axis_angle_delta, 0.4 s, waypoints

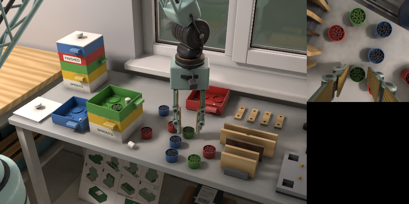R 581 -377 50, 0 -1 -100, -35 94 -1, 50. Base. Camera -321 -714 739, 76 39 -52, 44 -90 -3

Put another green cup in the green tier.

position: 0.0 0.0 -0.9; rotation: -0.76 -0.58 0.30 0.1
